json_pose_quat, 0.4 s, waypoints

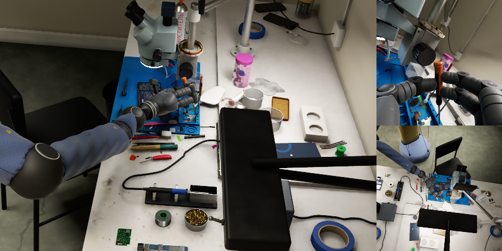R 1073 -413 864, 99 11 -6, 13 -89 44, 5, tips 0 -16 158, 15 12 159, -15 12 161. Camera -9 -1419 1888, 58 53 -62, 72 -69 8
{"arm": {"position": [1.073, -0.413, 0.864], "rotation": [0.117, 0.701, 0.203, 0.674], "gripper": 0.005, "thumb": [0.000, -0.016, 0.158], "index": [0.015, 0.012, 0.159], "middle": [-0.015, 0.012, 0.161]}}

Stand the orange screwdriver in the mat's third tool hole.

{"arm": {"position": [1.075, -0.433, 0.870], "rotation": [0.040, 0.718, 0.133, 0.682], "gripper": 0.000, "thumb": [0.000, -0.006, 0.153], "index": [0.015, 0.004, 0.155], "middle": [-0.015, 0.003, 0.155]}}
